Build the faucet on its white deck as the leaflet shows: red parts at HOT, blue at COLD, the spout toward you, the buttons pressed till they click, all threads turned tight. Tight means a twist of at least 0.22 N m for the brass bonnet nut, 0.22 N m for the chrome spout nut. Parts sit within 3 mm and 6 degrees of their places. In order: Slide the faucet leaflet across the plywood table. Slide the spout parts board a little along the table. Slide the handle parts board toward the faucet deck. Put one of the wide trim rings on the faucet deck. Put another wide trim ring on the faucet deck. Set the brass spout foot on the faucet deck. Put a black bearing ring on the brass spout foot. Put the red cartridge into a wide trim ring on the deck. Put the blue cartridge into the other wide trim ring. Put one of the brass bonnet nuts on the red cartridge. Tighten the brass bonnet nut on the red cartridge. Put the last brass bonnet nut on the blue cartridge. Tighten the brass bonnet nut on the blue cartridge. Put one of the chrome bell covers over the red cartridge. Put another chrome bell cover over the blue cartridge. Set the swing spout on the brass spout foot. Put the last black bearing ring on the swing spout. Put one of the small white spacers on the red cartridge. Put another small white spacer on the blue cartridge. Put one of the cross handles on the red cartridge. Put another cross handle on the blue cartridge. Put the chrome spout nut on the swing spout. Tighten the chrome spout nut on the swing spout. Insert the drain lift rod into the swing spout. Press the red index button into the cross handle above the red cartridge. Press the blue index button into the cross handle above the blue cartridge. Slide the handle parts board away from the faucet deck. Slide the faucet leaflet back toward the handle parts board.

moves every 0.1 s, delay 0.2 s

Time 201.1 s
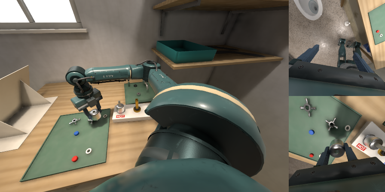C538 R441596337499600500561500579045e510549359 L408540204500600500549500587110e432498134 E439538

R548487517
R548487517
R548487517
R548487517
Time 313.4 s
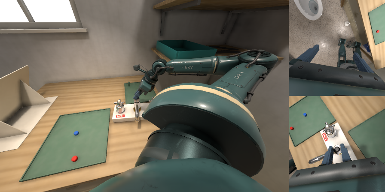C538 R489586361445583509514499599024e588531328 L408540204500600500549500587110e432497134 E439538

R475498472499486493500
R470510467499484492500
R470514466500483492500
R471516467501483492500
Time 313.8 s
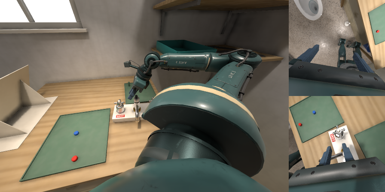C538 R481581353450587500499499600034e583532334 L408540204500600500549500587110e432497134 E439538

R471516468502483493500
R471516467502484493500
R471516467502484492500
R471516468503483493500e440525521
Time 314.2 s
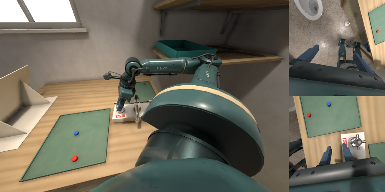C538 R468588338462592491473499596034e566540350 L408540204500600500549500587110e432497134 E439538

R471516468503483493500e438521515
R471516468504484493500
R471516469504484494500
R471516469504483494500
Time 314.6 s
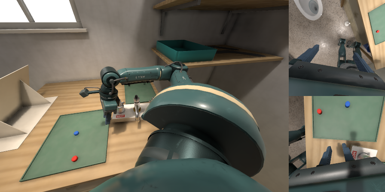C538 R455595324476596487450499587034e541551359 L408540204500600500549500587110e432497134 E439538

R470515469505483494500
R470515469506484495500
R471516469506484495500
R471516470506483495500
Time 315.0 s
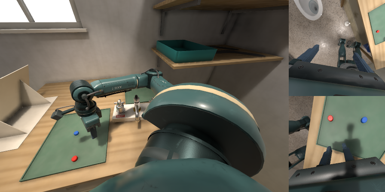C538 R442602310489599490430499571034e513558358 L408540204500600500549500587110e432497134 E439538

R471517471506483496500
R475520475505486497500
R481520481504490498500
R490513490502495499500
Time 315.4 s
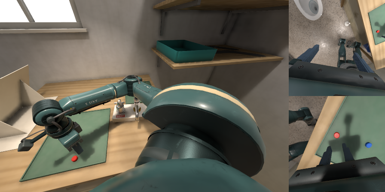C538 R430609297498600498415499552034e490562349 L408540204500600500549500587110e432497134 E439538

hold
hold
hold
hold
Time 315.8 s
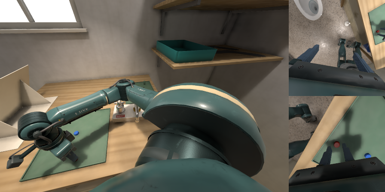C538 R426614294500600501411499546034e482564344 L408540204500600500549500587110e432497134 E439538

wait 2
R500508499
R500515499
R500515500
R500510500
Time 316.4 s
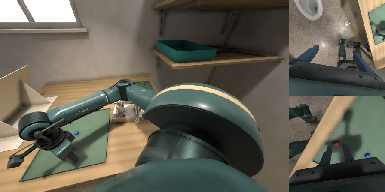C538 R426615294499600501411499546034e482565344 L408540204500600500549500587110e432497134 E439538

R500505500
R500502500
hold
hold
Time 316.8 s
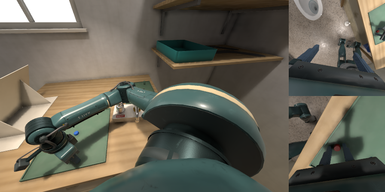C538 R426620294499600501411499546034e483567343 L408540204500600500549500587110e432497134 E439538

R500500500500500500466
hold
hold
hold
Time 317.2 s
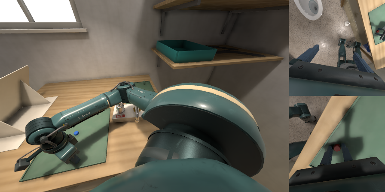C538 R426620294499600501411499546025e483567343 L408540204500600500549500587110e432497134 E439538

hold
hold
R504486507
R509474515500502500500
R515472527500504500500
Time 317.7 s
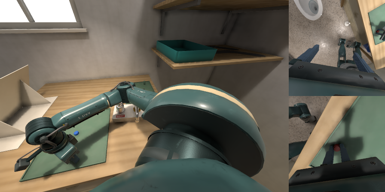C538 R426619294500600501411499546021e483567343 L408540204500600500549500587110e432497134 E439538

R521476536500506500500
R525478541500507500500
R525480542500506499500
R525482542500506499500
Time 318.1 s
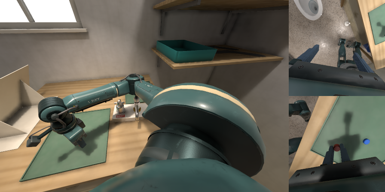C538 R434608307499600500415499552021e492561351 L408540204500600500549500587110e432497134 E439538

R525482543500507500500
R525482543500507500500
R525482542500506499500
R525481542501506499500
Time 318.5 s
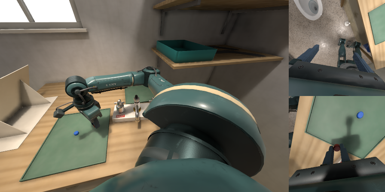C538 R445599325499600500420499561021e510556358 L408540204500600500549500587110e432497134 E439538

R525482543501507500500
R526483543500507500500
R525484542500506500500
R521491536500505500500
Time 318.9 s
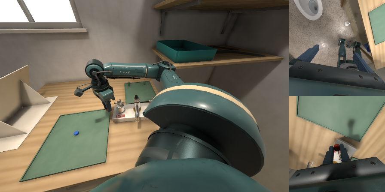C538 R456591344499600500427499568021e527551361 L408540204500600500549500587110e432497134 E439538

R516498528500505499500
R510502516
hold
R500500500501500500500
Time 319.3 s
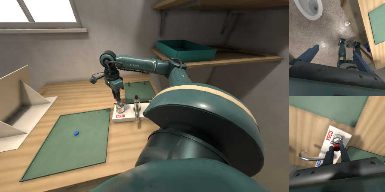C538 R465588358499600500432500573021e538548360 L408540204500600500549500587110e432497134 E439538

hold
hold
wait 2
R500505501
R500509501
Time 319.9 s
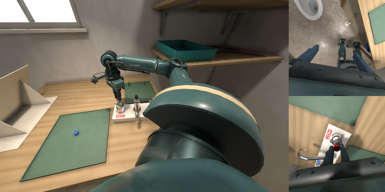C538 R465588358500600501432499574021e539548360 L408540204500600500549500587110e432497134 E439538

R500510501
R500507500
R500504500
hold
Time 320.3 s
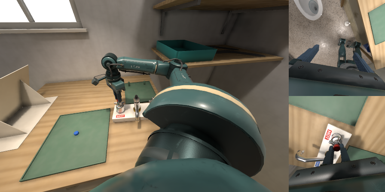C538 R465591359500600501432499574021e539548360 L408540204500600500549500587110e432497134 E439538

hold
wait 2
R500501500
R500504500
R500507500e501497500
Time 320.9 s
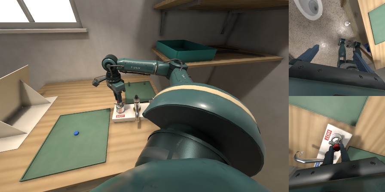C538 R465592359500600501432499574021e540549360 L408540204500600500549500587110e432497134 E439538

R500509500
R500512500
R500516500
R500518500
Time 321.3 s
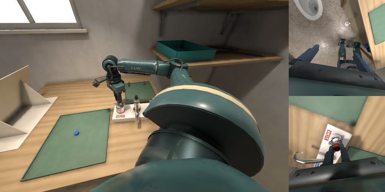C538 R465593359499600501432498574021e540548360 L408540204500600500549500587110e432497134 E439538

R500518501
hold
hold
hold
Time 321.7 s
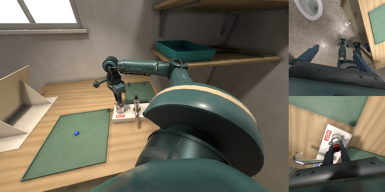C538 R465594359499600501432498573021e540548360 L408540204500600501549500587110e432497135 E439538

R500511501
R500506501
R500502501
R500498501
hold
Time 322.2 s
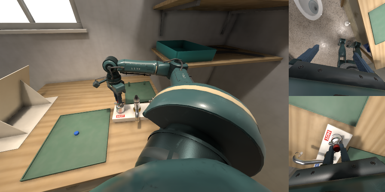C538 R465594359499600501432499573020e540548360 L408540204500600500549500587110e432497134 E439538

hold
hold
hold
R500499501500500500510
R499498500
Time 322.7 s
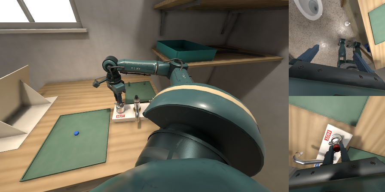C538 R465594359499600501432499573020e540548360 L408540204500600500549500587110e432497134 E439538

R495487497
R489478493500500500504
R475488484
R463506476
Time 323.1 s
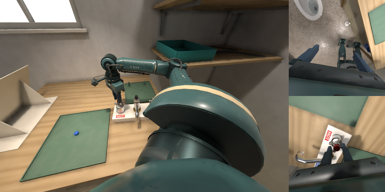C538 R463590358499600500432499573034e539548360 L408540204500600500549500587110e432497134 E439538

R457517472
R457520472
R458521472
R458521473
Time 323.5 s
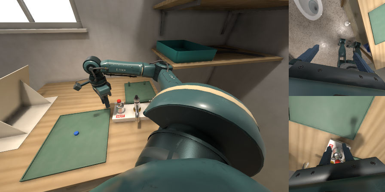C538 R448593348499600501432499573034e523550361 L408540204500600500549500587110e432497134 E439538

R457521473
R458521472e456507485
R458521472
R460521474
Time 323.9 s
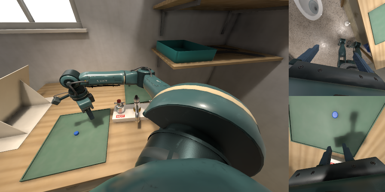C538 R429602336500600500432500574034e503556357 L408540204500600500549500587110e432497134 E439538

R467523479
R476523485
R487515492
hold
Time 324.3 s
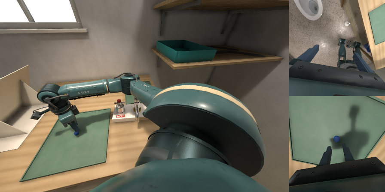C538 R413611325500600501432499574034e486559348 L408540204500600500549500587110e432497134 E439538

hold
hold
R500500500
hold
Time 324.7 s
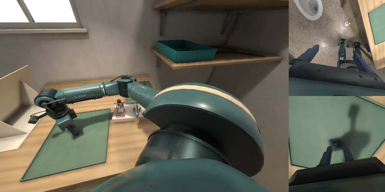C538 R411614324499600501432499573034e483561346 L408540204500600500549500587110e432497134 E439538

hold
R500507500
R500514500
R500515500
R500511500
R500506500
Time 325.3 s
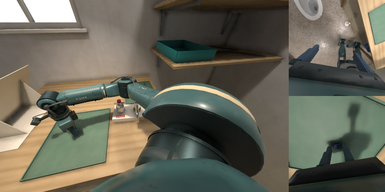C538 R411618324499600501432499573034e483562346 L408540204500600500549500587110e432497134 E439538

hold
hold
hold
R500500500500500500466
hold
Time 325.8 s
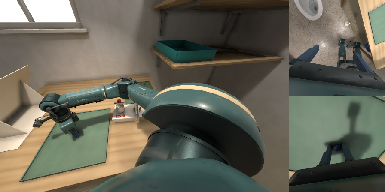C538 R411620324499600501432499573034e483563345 L408540204500600500549500587110e432497134 E439538

hold
hold
hold
hold
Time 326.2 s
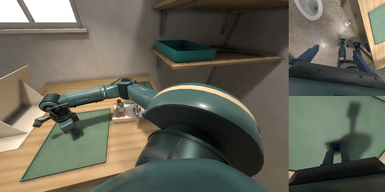C538 R411620324499600501432499573020e483563345 L408540204500600500549500587110e432497134 E439538

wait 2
R508486503500501500500
R517473506500503500500
R530470512500504500500
R541474516500506499500
R546477518500507499500
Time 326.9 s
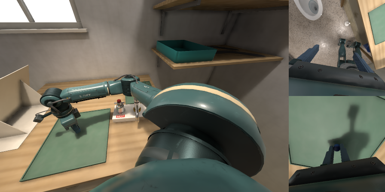C538 R416612326499600501434499575020e487561348 L408540204500600500549500587110e432497134 E439538

R548479518499507500500
R549480518499507500500
R549481518500507499500
R548481518500507499500
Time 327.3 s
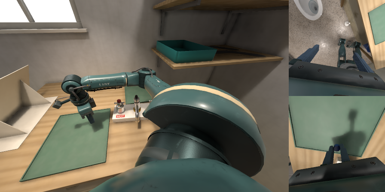C538 R436603334498600501442499582020e505557357 L408540204500600500549500587110e432497134 E439538

R548480519500507499500
R548480519500507499500
R548480518499507499500
R548480518499507500500
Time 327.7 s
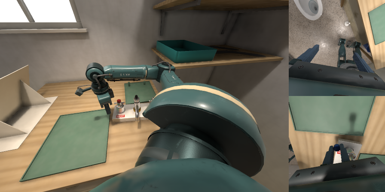C538 R457594342499600501451499587020e527552361 L408540204500600500549500587110e432497134 E439538

R548480519500506500500
R548481518500506499500
R548482518500507499500
R548489519500507500500
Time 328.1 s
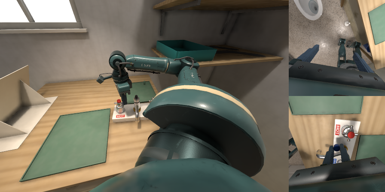C538 R478585350499600501460499592020e550545357 L408540204500600500549500587110e432497134 E439538

R549496519500507500500
R550505519500507499500e544491468
R548511518500507499500e539493467
R540516516500506500500e528494472
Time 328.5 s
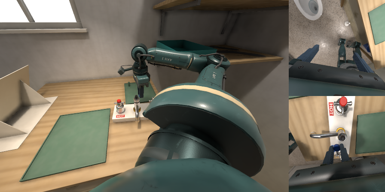C538 R500582358499600501470499595020e571539346 L408540204500600500549500587110e432497134 E439538

R530518512500505500500
R516512507
hold
R500500500
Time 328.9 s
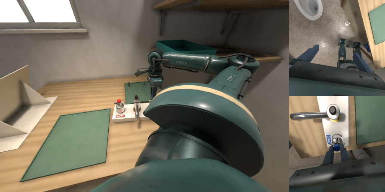C538 R516589364499600500478500598020e584536334 L408540204500600500549500587110e432497134 E439538

hold
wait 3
R500504500
R500509499
R500509499
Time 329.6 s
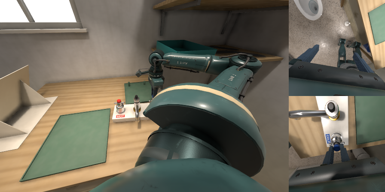C538 R516589364499600500478499598020e585536333 L408540204500600500549500587110e432497134 E439538

R500507500
hold
hold
R500500500
